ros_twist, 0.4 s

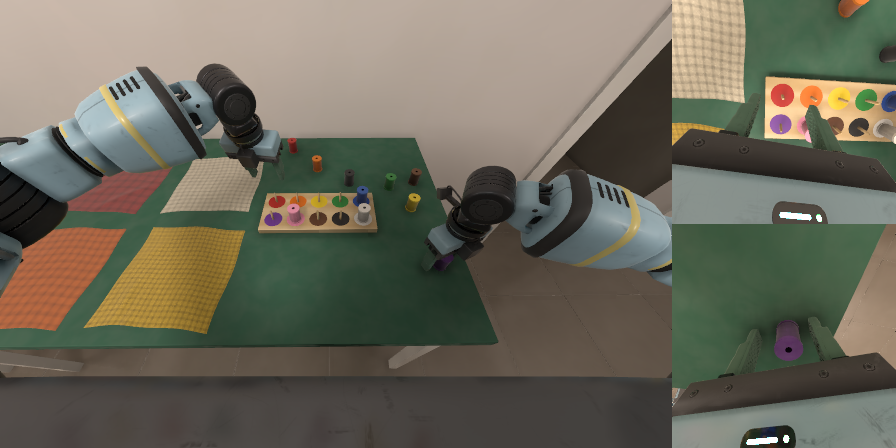R 454 -239 21, 1 0 -100, 41 -91 0, 63. L 641 171 120, 26 -3 -97, -15 -99 0, 61. Base. Head 0 52. Camera 198 0 480, 62 0 -79, 0 -100 0

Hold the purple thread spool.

right_twist: {linear: {x: 0.003, y: -0.005, z: -0.003}, angular: {x: 0.00, y: 0.00, z: 0.00}}
right_gripper: {position: 0.060}
left_twist: {linear: {x: 0.000, y: 0.000, z: 0.000}, angular: {x: 0.00, y: 0.00, z: 0.00}}
left_gripper: {position: 0.061}
cmd_vel: {linear: {x: 0.000, y: 0.000}, angular: {z: 0.000}}
head: {pan: 0.00, tilt: 0.00}
